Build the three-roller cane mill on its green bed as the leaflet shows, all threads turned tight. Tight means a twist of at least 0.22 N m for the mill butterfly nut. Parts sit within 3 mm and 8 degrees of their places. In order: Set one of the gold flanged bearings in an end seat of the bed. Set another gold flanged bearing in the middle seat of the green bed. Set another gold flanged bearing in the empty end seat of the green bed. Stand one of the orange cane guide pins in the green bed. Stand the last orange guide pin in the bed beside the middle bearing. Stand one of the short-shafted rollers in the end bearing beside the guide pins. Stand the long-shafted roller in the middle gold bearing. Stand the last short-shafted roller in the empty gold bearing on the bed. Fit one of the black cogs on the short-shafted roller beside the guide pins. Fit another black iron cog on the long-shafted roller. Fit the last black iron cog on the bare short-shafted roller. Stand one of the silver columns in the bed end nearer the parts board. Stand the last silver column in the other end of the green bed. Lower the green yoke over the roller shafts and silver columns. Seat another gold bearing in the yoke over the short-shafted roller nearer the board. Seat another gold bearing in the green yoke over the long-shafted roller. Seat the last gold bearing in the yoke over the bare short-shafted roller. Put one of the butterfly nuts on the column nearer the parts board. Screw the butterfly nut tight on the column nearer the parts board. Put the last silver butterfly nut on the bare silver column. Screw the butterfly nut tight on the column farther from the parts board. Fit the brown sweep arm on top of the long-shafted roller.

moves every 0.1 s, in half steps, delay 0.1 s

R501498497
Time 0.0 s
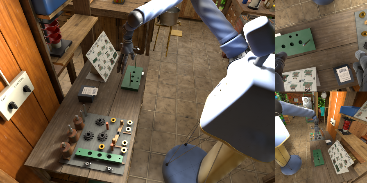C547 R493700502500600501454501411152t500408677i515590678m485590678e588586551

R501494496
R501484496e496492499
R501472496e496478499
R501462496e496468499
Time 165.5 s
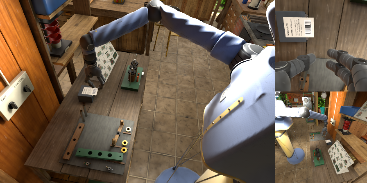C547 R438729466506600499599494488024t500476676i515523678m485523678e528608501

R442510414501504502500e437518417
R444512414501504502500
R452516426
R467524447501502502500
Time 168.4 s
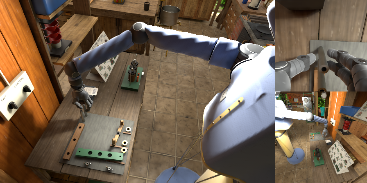C547 R422755442505600499598495483024t500476676i515523678m485523678e512626477

Rt500504500i500495500m500496500
Ri500494500m500495500
Rt500504500i500494500m500495500
Rt500504500i500494500m500495500
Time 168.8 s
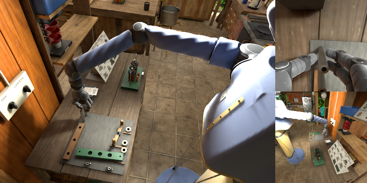C547 R421756442505600499598495483017t500479676i515518678m485519678e512626477

Rt500504500i500494500m500495500
Rt500504500i500494500m500495500
Rt500504500i500494499m500495500
Rt500499500i500494499m500500499
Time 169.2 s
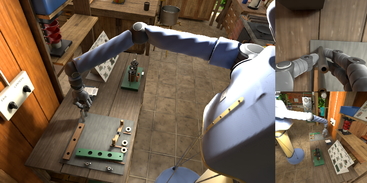C547 R421755442505600499598495483007t500483677i515512679m485514678e512626477

Rt500504498i500497498m500496498
Rt500509496i500494497m500493497
hold
hold
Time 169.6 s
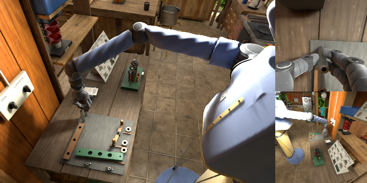C547 R421756442505600499598495483004t500485676i515509677m485512677e512626477

hold
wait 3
R502494496
hold
hold
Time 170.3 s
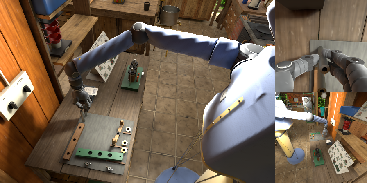C547 R421755442505600499598495483003t500485676i515509677m485512677e512626477

hold
R502482499
R502464499
R502438499
R507420503t500508497i500494498m500494498e501454509
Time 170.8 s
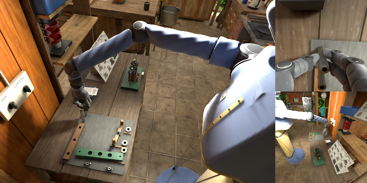C547 R421752442505600499599495483003t500485676i515509677m485512678e512624478

R525416519t500509496i500493497m500493497e518448532
R548426540t500510496m500492497e534454555
R564440560t500511496i500492497m500491497
R572452567
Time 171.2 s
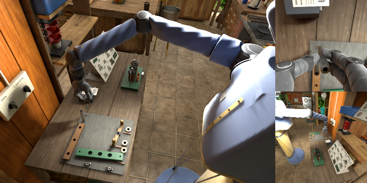C547 R428735448504600500599496483002t500486675i515508677m485512678e521610492

R572458567e554474569
R572464567e556452561
R572464567e559450559
R575464567498500497500e563468561
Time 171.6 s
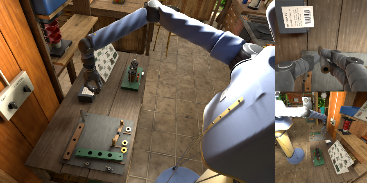C547 R442727462504600499599496483001t500486676i515508677m485512678e531603504

R575464567
R574464570
R574466570
R573464568
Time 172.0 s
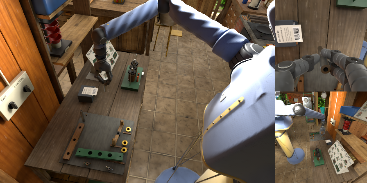C547 R460720479505600498598495483001t500486676i515508677m485512678e552596522

R573464566e572482547
R572462567e576482544
R572462567e576484542
R575464567
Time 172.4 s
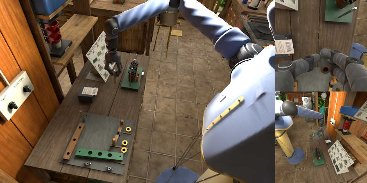C547 R473713493505600498599495483001t500486676i515508677m485513678e566592531

R575464567
R573466568
R568466565499500498500
R566472561e572498525
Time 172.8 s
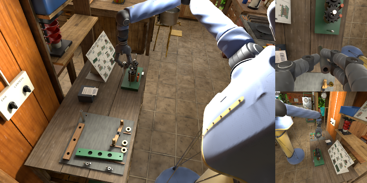C547 R489706508505600498598495483001t500486676i515508677m485513678e585590540

R554486548
R536502531
R518514514t500511496i500493497m500489496
R506518501
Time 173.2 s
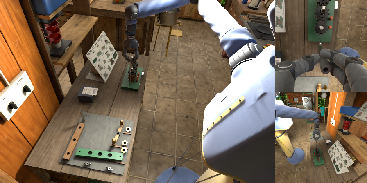C547 R501705520505600497598494483001t500487676i515507677m485513678e599591545

R500510497
hold
hold
hold
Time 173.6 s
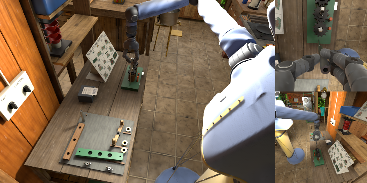C547 R501707520506600497598494483001t500487676i515507677m485513678e599592545

R502496496
R500500493
R497504492
R498504494
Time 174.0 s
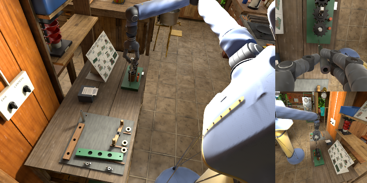C547 R501707520506600497598494483001t500487676i515507677m485513678e598592545

R500504497
R503504498
R503504498
R500504497499500498500
